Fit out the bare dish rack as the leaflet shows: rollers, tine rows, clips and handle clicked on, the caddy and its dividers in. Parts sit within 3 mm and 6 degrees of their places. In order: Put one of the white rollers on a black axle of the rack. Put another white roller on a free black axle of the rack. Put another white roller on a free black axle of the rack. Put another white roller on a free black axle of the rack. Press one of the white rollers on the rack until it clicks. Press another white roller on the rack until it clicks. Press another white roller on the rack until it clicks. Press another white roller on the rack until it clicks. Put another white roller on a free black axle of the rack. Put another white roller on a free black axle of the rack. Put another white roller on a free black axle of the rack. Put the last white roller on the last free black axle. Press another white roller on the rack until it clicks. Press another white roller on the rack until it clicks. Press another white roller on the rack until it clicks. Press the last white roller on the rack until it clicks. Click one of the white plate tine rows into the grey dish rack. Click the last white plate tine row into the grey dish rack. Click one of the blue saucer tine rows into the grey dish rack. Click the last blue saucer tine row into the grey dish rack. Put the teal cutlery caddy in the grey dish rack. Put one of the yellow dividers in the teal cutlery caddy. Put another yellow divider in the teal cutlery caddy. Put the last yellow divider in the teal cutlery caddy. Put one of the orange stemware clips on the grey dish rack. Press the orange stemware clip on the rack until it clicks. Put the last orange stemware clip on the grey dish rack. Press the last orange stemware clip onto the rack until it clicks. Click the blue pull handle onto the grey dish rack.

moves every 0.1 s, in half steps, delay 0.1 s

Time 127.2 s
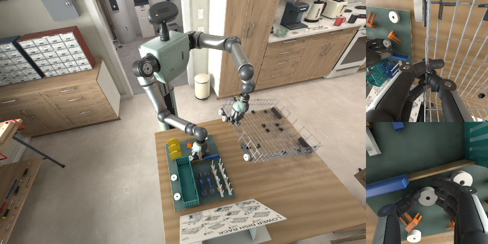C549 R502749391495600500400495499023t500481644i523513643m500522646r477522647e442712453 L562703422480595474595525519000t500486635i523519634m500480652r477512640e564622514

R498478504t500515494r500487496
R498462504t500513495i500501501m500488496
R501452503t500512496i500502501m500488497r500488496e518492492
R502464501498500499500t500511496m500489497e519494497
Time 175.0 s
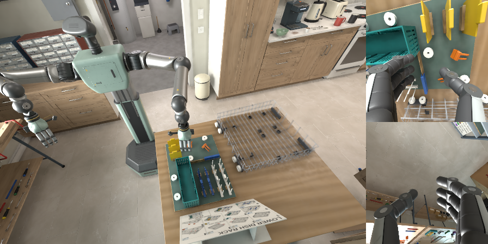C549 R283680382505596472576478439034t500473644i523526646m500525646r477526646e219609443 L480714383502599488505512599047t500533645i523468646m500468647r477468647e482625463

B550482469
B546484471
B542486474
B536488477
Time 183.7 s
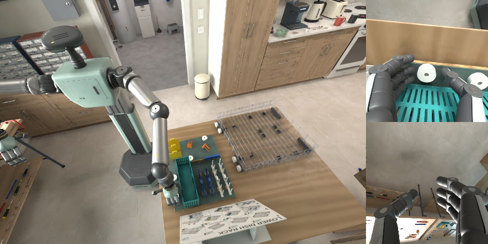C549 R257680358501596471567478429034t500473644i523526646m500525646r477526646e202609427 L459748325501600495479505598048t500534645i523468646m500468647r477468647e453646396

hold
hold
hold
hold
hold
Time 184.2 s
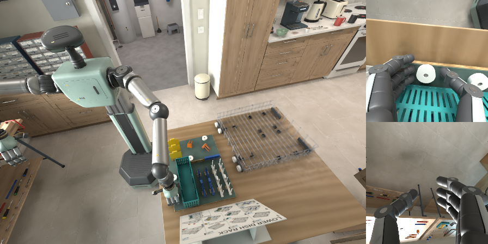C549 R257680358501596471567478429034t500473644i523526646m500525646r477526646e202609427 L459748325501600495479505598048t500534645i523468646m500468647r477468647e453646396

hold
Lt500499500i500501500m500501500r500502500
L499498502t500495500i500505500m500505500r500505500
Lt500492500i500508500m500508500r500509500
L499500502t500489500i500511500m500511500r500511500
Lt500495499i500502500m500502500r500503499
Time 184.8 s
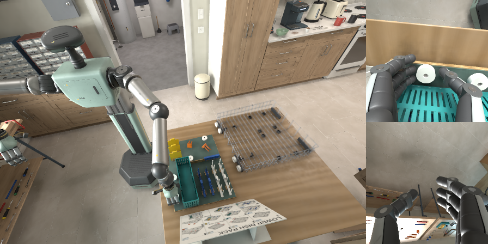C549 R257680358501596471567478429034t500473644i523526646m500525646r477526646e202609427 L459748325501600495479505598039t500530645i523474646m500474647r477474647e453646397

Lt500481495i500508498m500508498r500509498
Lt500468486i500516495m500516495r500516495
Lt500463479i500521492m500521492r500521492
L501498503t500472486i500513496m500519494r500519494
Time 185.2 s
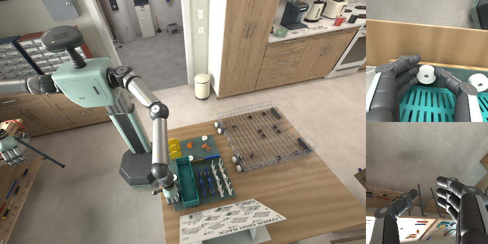C549 R257680358501596471567478429034t500473644i523526646m500525646r477526646e202609427 L459748325501600495479505598024t500519643i523486644m500478646r477478646e453646397

L501496503t500477489i500504499
L501480503t500481492i500498502m500519494
L501460503t500484494i500496502m500518494r500519494
L501434503t500486495i500495502m500517495r500517494e511460502
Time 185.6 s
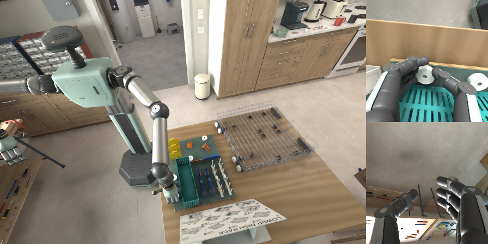C549 R257680358501596471567478429034t500473644i523526646m500525646r477526646e202609427 L459745325501600495479505598023t500518642i523494642m500477647r477477647e455644398

L498414503t500487496m500515496r500516495
L498398503t500488496i500496501m500513496r500514495e511440502
L498396503t500489496i500497501m500512496r500512496e503432502
L501408503t500490497i500497502m500510497r500511497e500440500
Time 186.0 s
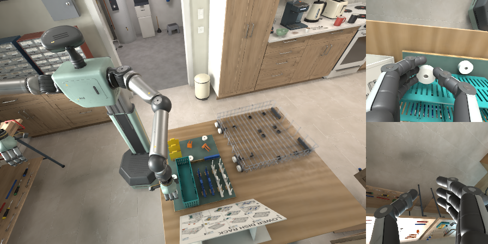C549 R257680358501596471567478429034t500473644i523526646m500525646r477526646e202609427 L459726325501600494479506598024t500520644i523489643m500478647r477479646e458630400

Re503500495 L501428503i500497501r500510497e492454497
L501462503t500491497m500509498e490474494
L501486503t500491497m500508498r500509497
Lt500492497i500499501
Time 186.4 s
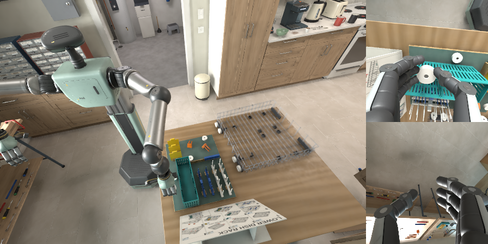C549 R257680358501596471567478429034t500473644i523526646m500525646r477526646e202609427 L459714325501600495479505598025t500521644i523486644m500478647r477479646e459624401

hold
Lr500508498
B494503502
B483507505
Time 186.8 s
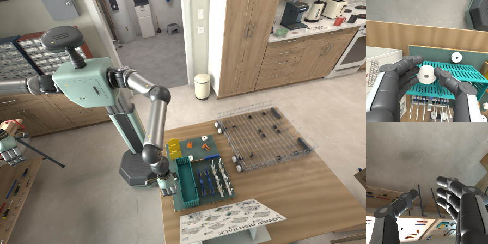C549 R257680358501596472567478429034t500473644i523526646m500525646r477526646e203609428 L460714326501600495479505598025t500521644i523485645m500479647r477479646e459624402

B471512508
B461517511
B453521514
B446523516
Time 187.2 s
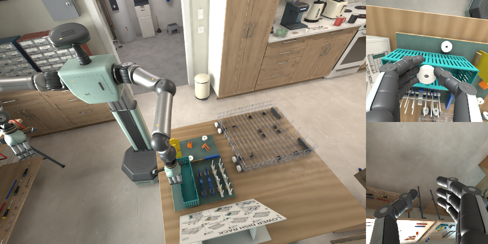C549 R268680372502596471569478431034t500473644i523526646m500525646r477526646e210610440 L471713346501600495476505597025t500521644i523485645m500479647r477479646e468623422

Lm500507498 B442525516
Li500499500 B442525516
B444524516
B448522516
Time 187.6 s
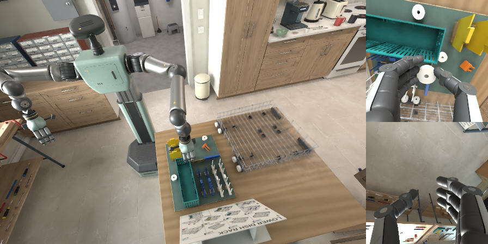C549 R283680394503596471572478435034t500473644i523526646m500525646r477526646e222609459 L487714378501600495471505596025t500521644i523485645m500479647r477479646e480624453

B454520514
B463516511
B474511508
B485506505
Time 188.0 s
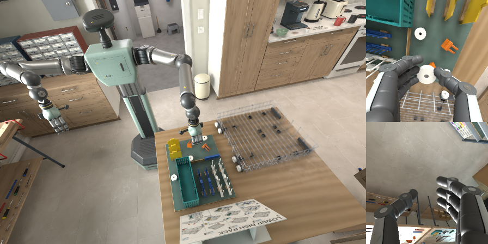C549 R293679410504596471575478437034t500473644i523526646m500525646r477526646e230609471 L497713401501600495468506595025t500521644i523484645m500479647r477479646e487624475

B495504502
B500508502
B501518505
L505500507500498500500 B499529509
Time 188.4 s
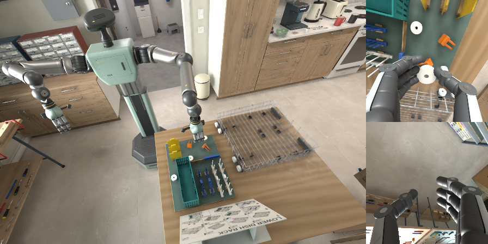C549 R296681409505596472575478438034t500473644i523526646m500525646r477526646e235609472 L500713402502600496467505594025t500521644i523484645m500479647r477479646e491624478

B498538511
B498546514
B498553516
B497558518
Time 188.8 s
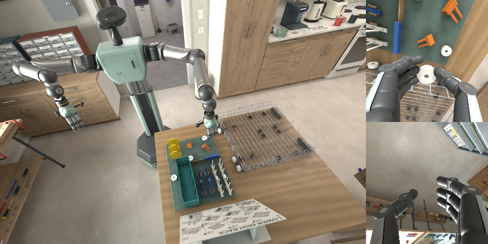C549 R322679412506596472578478441034t500473644i523526646m500525646r477526646e256609471 L527714414502600495462505592025t500521644i523484645m500479647r477479646e513624488

B497563519
B497565520
B497567520
L503498506 B497565520
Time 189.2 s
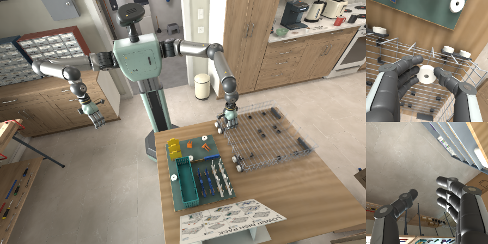C549 R352680414507596472581478445034t500473644i523526646m500525646r477526646e280609471 L556714427503600496458505590025t500521644i523484645m500479647r477479646e535624499

B497563520
B497559519
B498554516
B498547514
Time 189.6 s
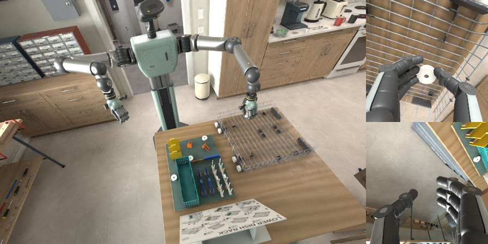C549 R390680421509596473584478450034t500473644i523526646m500525646r477526646e317609472 L593714447502600495452505588025t500521644i523484645m500479647r477479646e571624518

B498539512
B499530509
B500521506
B500510503
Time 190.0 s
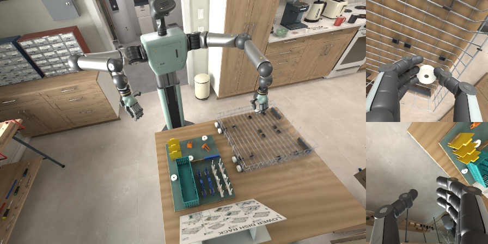C549 R407679425509596473586478453034t500473644i523526646m500525646r477526646e333610474 L609714456502600495450505586025t500521644i523484645m500479647r477479646e585624527

B501505502
B504507503
B508515505
B511524508
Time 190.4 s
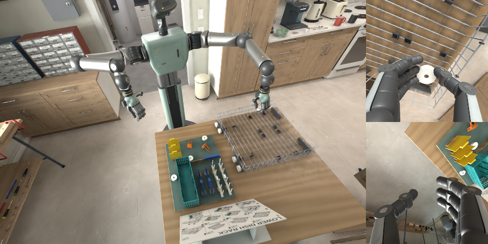C549 R410680424511596473586478454034t500473644i523526646m500525646r477526646e338609472 L612713457503600496449505586025t500521644i523484645m500479647r477479646e589624528

B515532511
B518539514
B522546516
B524550517
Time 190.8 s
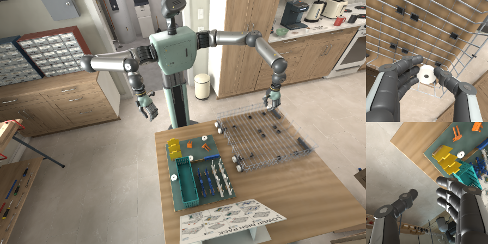C549 R436680421511596474588478457034t500473644i523526646m500525646r477526646e360609466 L636714463503600496445505583025t500521644i523484645m500479647r477479646e608624532

B526554518
B527558520
B529561521
B530563522
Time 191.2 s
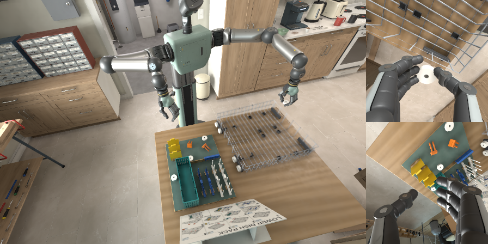C549 R471680418513596474590478462034t500473644i523526646m500525646r477526646e393609459 L669713471503600496440505580025t500521644i523484645m500479647r477479646e638624540

B530563522
B530564522
B529562521
B527558520
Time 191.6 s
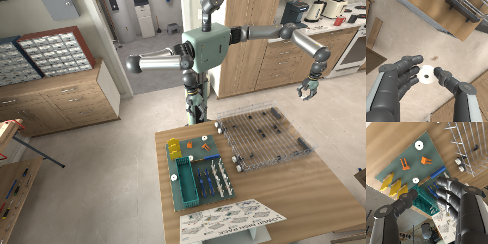C549 R512680418514596475592478469034t500473644i523526646m500525646r477526646e431609454 L706714484503600496435505576025t500521644i523484645m500479647r477479646e669624550

B525554519
B524549517
B521544515
B518539513
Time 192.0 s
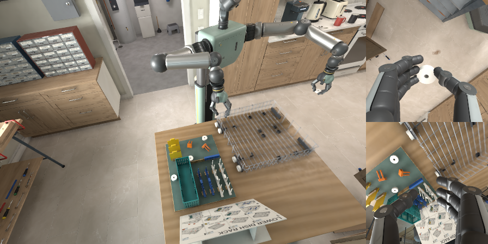C549 R544680420515596476594478474034t500473644i523526646m500525646r477526646e461609451 L734714496503600496431505573025t500521644i523484645m500479647r477479646e694624560

B515532511
B512524509
B509517506
B505509503
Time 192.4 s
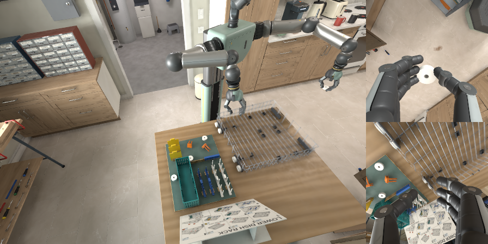C549 R560680421516596476595478476034t500473644i523526646m500525646r477526646e474610450 L748714503503600496429505571025t500521644i523484645m500479647r477479646e705624565

hold
hold
hold
hold
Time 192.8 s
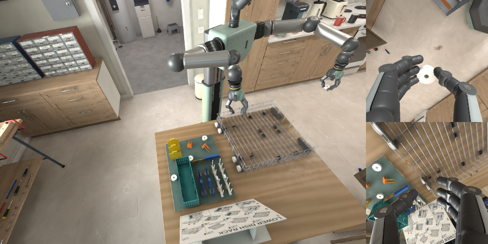C549 R561680421516596476595478476034t500473644i523526646m500525646r477526646e477609450 L748713503504600496429505571025t500521644i523484645m500479647r477479646e707624566

hold
R528508509501496502500t500501500i500499500m500499500r500499500e528474489 L485504500495504509500
R551518516499492503500t500504500i500495500m500496500r500496500e559458479 L462506498489506518500
R575526523498490505500e587456468 L443508496483510530500
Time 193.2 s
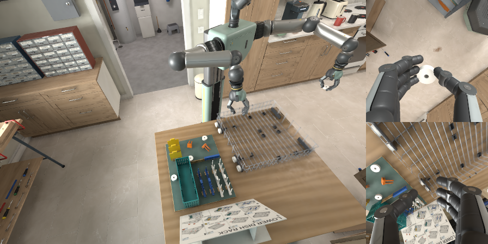C549 R567682422516596477596479479033t500474644i523525646m500524646r477525646e483605448 L745714502497600493431503572025t500521644i523484645m500479647r477479646e708624568

R592534528499488507500t500504500i500495500m500496500r500496500e608464461 L431510494479512536500
R601536528500486504500t500504500i500496500m500496500r500496500e623470465 L421514491476514542500i500501499m500508497r500509497
R604538529500486504500i500498500m500499500r500499500 L415516489474516548500
R603538527498486505500t500514495i500493498m500494498r500493498 L418516490475514545500
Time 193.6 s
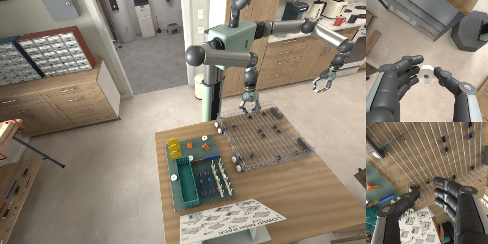C549 R585689427513597478598483487024t500478644i523520646m500520646r477521646e502599442 L730717500471594480438497578025t500521644i523485645m500479646r477479646e709628573

R603538527498486505500t500501500i500499500m500499500r500498500 L421514491477514541500t500490497r500509497
R601538528500486504500t500507498i500496499m500496499r500496499 L418514490476514542500t500488496i500501500m500509498r500510497
R603538527500486504500t500495502i500502501m500502501r500501501 L413514488475514545500t500487496
R603538527498486505500t500496502m500501501 L416516491476514542500i500502500r500511497
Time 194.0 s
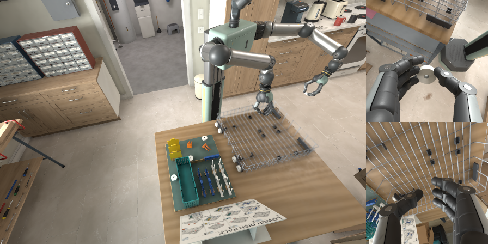C549 R612699434511597479599489499015t500484643i523516646m500517645r477517646e536600439 L710720497438572469450493586025t500521644i523486644m500479646r477479646e709639575

R603538527498486505500 L420516489477514540500m500510497
R603538527500484504500 L416516486476514542500t500489496m500509497r500510497
R603538527500484504500e616530536 L409518485473514546500t500490497i500499500
R603538527498486505500e615532548 L410518487475514545500t500491497m500508497r500509497e480554452
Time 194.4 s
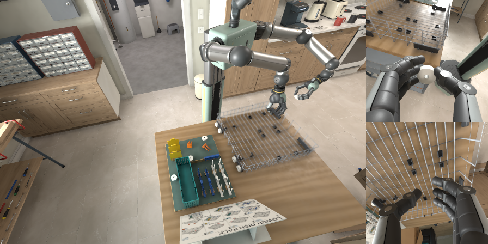C549 R635708440508598480599494510021t500480645i523518646m500519646r477518646e562606444 L692724494416542467461496592024t500521644i523487644m500479646r477479646e707649569

R603536527498486505500e612538556 L418516490477514541500t500492498i500498501m500508498e476550449
R600536526500486504500e604544562 L434510491482512533500m500507498r500508498
R596534526500486504500e599548571 L448508493487508524500
R581528522497488504500e582546568 L470504496492504512500t500492498i500499500
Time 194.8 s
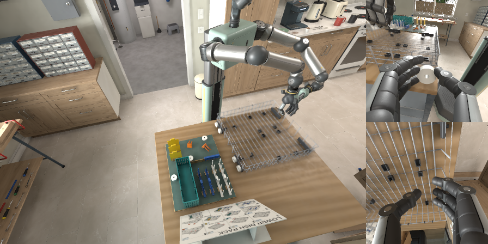C549 R655715445505598480598498519021t500480645i523518646m500519646r477518646e580612454 L679726492406517471470500595025t500522645i523485645m500479646r477480646e703657562

R560520516498492501500e562538557 Lt500493498m500506498r500507498
R531510510 Li500499500
R506502504499498498500 Lt500493498i500499500m500505499r500506498
hold
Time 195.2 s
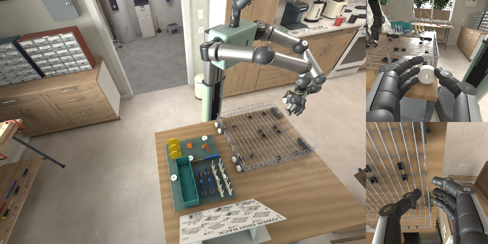C549 R667720449505598480597500524021t500480645i523518646m500519646r477518646e593619465 L677727492405513471471501596025t500522645i523484645m500479646r477480646e702659561

hold
hold
hold
R494498501
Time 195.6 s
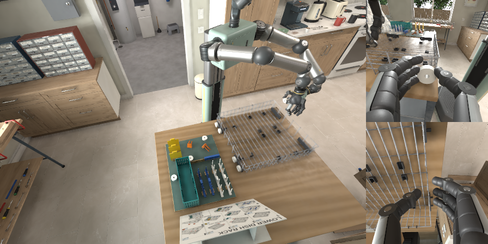C549 R666720448505598480597500524021t500480645i523518646m500519646r477518646e593619465 L677727491405513471471501596025t500522645i523484645m500479647r477480646e702659561

R490498498
hold
hold
hold
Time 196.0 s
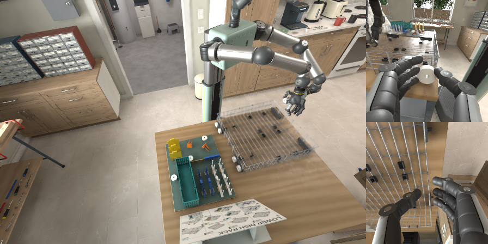C549 R666720448505598480597500524021t500480645i523518646m500519646r477518646e593619464 L677727491405513471471501596025t500522645i523484645m500479647r477480646e702659561

R496500502
R498512505498502501500
R499526507
R499534507e512542508
R497536504e509542505
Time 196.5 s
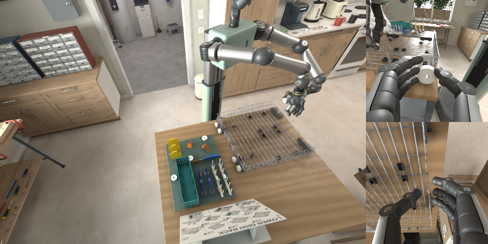C549 R666724449504598479597501524021t500480645i523518646m500519646r477518646e594623465 L677727492405513471471501596025t500522645i523484645m500479647r477480646e702659561

R496536502e507536506
R496532502500500500500
R495520503
hold
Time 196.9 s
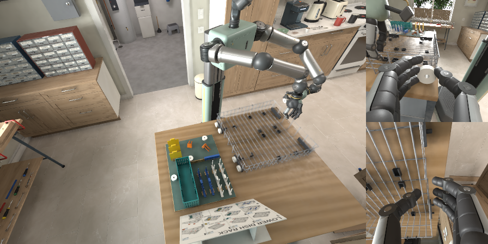C549 R666731449504598479597501523021t500480645i523518646m500519646r477518646e595629466 L677727491405513471471501596025t500522645i523484645m500479647r477480646e702660561

R496498500
hold
Rt500501500i500499500m500499500r500499500
Rt500505500i500495500m500496500r500496500
R496496502m500496500
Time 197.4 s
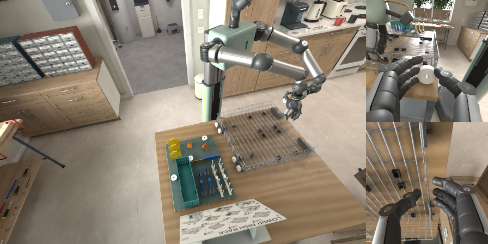C549 R666732449504598479597501523019t500481645i523517647m500518646r477517646e595629466 L677727491405513471471501596025t500522645i523484645m500479647r477480646e702660561

Rt500505500i500495500m500496500r500496500
R496498502t500505500i500495500m500496500r500496500
Rt500505500i500495500m500496500r500496500
Rt500505500i500495500m500495500r500496500
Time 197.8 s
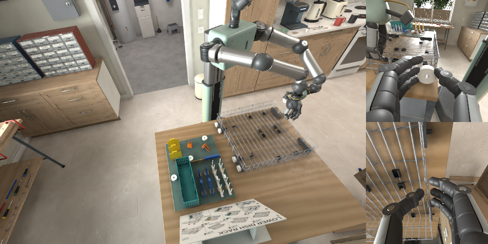C549 R666731449504598479597501523008t500487645i523511647m500513646r477512646e595629466 L677727491405513471471501596025t500522645i523484645m500479647r477480646e702660561

Rt500505500i500495500m500495500r500495500
Rt500505500i500495500m500495500r500495500
Rt500505500i500496500m500495500r500495500
Rt500501500i500499500m500498500r500498500
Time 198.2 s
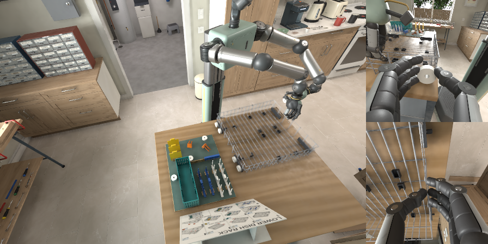C549 R666731449504598479597501523000t500492645i523505647m500508647r477507647e595629466 L677727491405513471471501596025t500522645i523484645m500479647r477480646e702660561

Rt500509496i500495498m500495498r500495498
Rt500514492i500493496m500492496r500493496
Rt500517490i500491495m500490495r500491495
Rt500525483i500489494m500485492r500486493
R494488501501500497500t500531476i500487493m500479489r500482491
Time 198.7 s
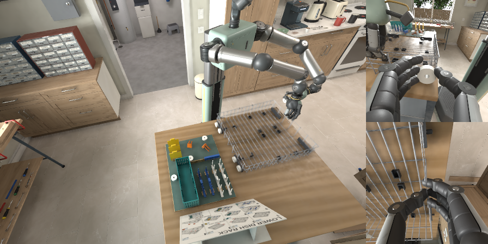C549 R666732449504598479597501524000t500495643i523499643m500508647r477505646e595629466 L677727491405513471471501596025t500522645i523484645m500479647r477480646e702660561

R493478499500500496500t500531476r500482491
R490462498501502493500m500477489r500483491
R487452501502502490500i500496498m500476488
R485440500501500488500m500475488
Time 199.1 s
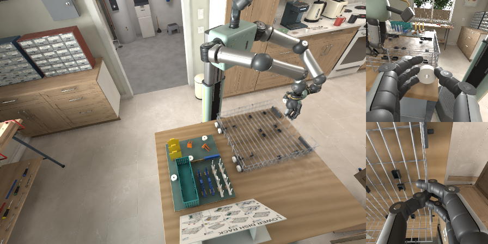C549 R665728448508598481597497523000t500500641i523489639m500511647r477499643e590624460 L677727491405513471471501596025t500522645i523484645m500479647r477480646e702660561

R483440501501500488500i500498500 L492498502
R482444500501500488500 L482502500
R485450500502500490500 L473508499
R489466501502502495500i500498499 L469510499
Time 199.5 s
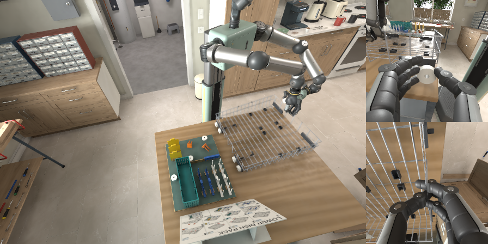C549 R662717448516597482596489524000t500501641i523489639m500511647r477497643e581617453 L675727491405513471471501596025t500522645i523484645m500479647r477480646e702661562

Rt500526479i500497498 L469510499500502500500
Ri500497498m500473487r500493496 L480506500
Rt500523481
Rt500523482
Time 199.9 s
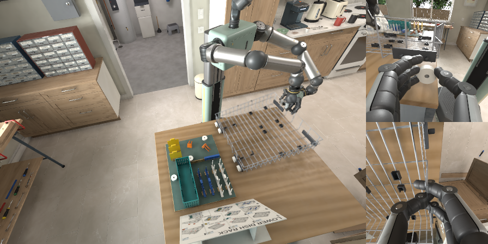C549 R661715448517597483596487523000t500505639i523486637m500512648r477493640e580617452 L671730491405513472472501596025t500522645i523484645m500479647r477480646e701663562

Rm500472486
Rt500523481i500498499m500469485r500492496
Rt500524481i500497499m500467485r500492496
Rt500488506i500519510m500489498r500512507 L492496502
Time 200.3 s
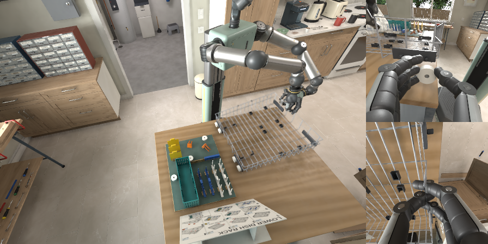C549 R662715448517597483596487523000t500506639i523485637m500515649r477492640e580617452 L671730491405513472472501596025t500522645i523484645m500479647r477480646e702663562

Rt500524480i500498499m500465484r500492495
Ri500494497r500488492 L492496502
R494494501499500498500t500528477i500488493r500482488
Ri500494497r500485491
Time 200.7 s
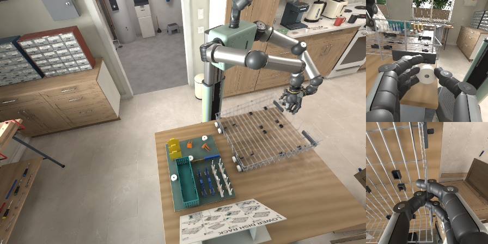C549 R662715448517597483596487523000t500506641i523486638m500514650r477494643e580617452 L670729491405513472472501596025t500522645i523484645m500479647r477480646e702663563

Ri500498499m500466483r500488493
Ri500499500 L488492499
L477484493501500497500
Ri500497498r500491494 L469482490
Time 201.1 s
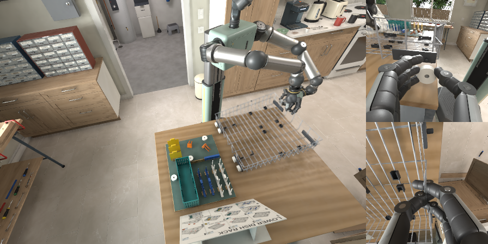C549 R662715448518597483596487523000t500507641i523484638m500515651r477491641e580617452 L669729490405513472472501596025t500522645i523484645m500479647r477480646e702663564

L467486491501502497500
L470492492
Rt500525478i500499499 L472496493
Ri500499500 L476500496
